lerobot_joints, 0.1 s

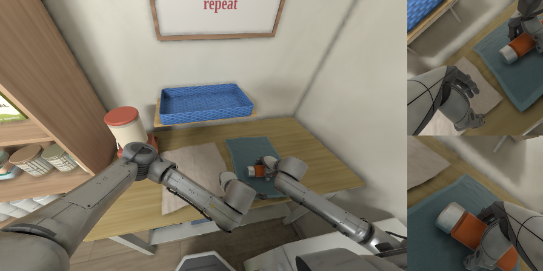R joints -4 53 -24 124 17 -63 48, 491 -380 18, 0 0 -100, 100 -4 0, 72, tips 12 8 134, 25 98 135, 7 95 135, -11 95 131. L joints 68 5 -99 115 28 -104 125, 400 -162 68, 0 0 -100, -100 4 0, 44, tips 14 -21 134, 25 -81 135, 6 -81 135, -11 -82 131. Torso joints 831. Base. Camera 136 -14 674, 72 -9 -69, -13 -99 0
{"right_j1.pos": -4.3, "right_j2.pos": 52.8, "right_j3.pos": -24.5, "right_j4.pos": 123.7, "right_j5.pos": 17.1, "right_j6.pos": -63.5, "right_j7.pos": 47.9, "right_grip.pos": 69, "right_thumb_x.pos": 11.7, "right_thumb_y.pos": 8.4, "right_thumb_z.pos": 134.2, "right_index_x.pos": 24.9, "right_index_y.pos": 97.8, "right_index_z.pos": 135.2, "right_middle_x.pos": 7.0, "right_middle_y.pos": 95.2, "right_middle_z.pos": 135.1, "right_ring_x.pos": -11.3, "right_ring_y.pos": 94.8, "right_ring_z.pos": 131.1, "left_j1.pos": 68.2, "left_j2.pos": 4.9, "left_j3.pos": -99.1, "left_j4.pos": 115.3, "left_j5.pos": 28.2, "left_j6.pos": -103.8, "left_j7.pos": 124.6, "left_grip.pos": 43, "left_thumb_x.pos": 13.7, "left_thumb_y.pos": -20.7, "left_thumb_z.pos": 133.9, "left_index_x.pos": 25.1, "left_index_y.pos": -80.9, "left_index_z.pos": 135.2, "left_middle_x.pos": 6.4, "left_middle_y.pos": -81.2, "left_middle_z.pos": 134.9, "left_ring_x.pos": -11.2, "left_ring_y.pos": -82.0, "left_ring_z.pos": 131.3, "t1.pos": 830.6, "forward.pos": 0.0, "left.pos": 0.0, "turn_left.pos": 0.0}

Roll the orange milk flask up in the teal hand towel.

{"right_j1.pos": -4.4, "right_j2.pos": 52.9, "right_j3.pos": -24.4, "right_j4.pos": 123.8, "right_j5.pos": 17.3, "right_j6.pos": -63.5, "right_j7.pos": 47.9, "right_grip.pos": 72, "right_thumb_x.pos": 11.6, "right_thumb_y.pos": 7.9, "right_thumb_z.pos": 134.2, "right_index_x.pos": 24.9, "right_index_y.pos": 101.8, "right_index_z.pos": 135.2, "right_middle_x.pos": 6.9, "right_middle_y.pos": 95.7, "right_middle_z.pos": 135.3, "right_ring_x.pos": -11.6, "right_ring_y.pos": 93.9, "right_ring_z.pos": 131.1, "left_j1.pos": 68.2, "left_j2.pos": 4.9, "left_j3.pos": -99.1, "left_j4.pos": 115.3, "left_j5.pos": 28.2, "left_j6.pos": -103.8, "left_j7.pos": 124.6, "left_grip.pos": 43, "left_thumb_x.pos": 13.7, "left_thumb_y.pos": -20.7, "left_thumb_z.pos": 134.6, "left_index_x.pos": 24.5, "left_index_y.pos": -81.0, "left_index_z.pos": 134.9, "left_middle_x.pos": 6.3, "left_middle_y.pos": -80.4, "left_middle_z.pos": 135.1, "left_ring_x.pos": -11.2, "left_ring_y.pos": -81.8, "left_ring_z.pos": 131.3, "t1.pos": 830.6, "forward.pos": 0.0, "left.pos": 0.1, "turn_left.pos": 0.0}
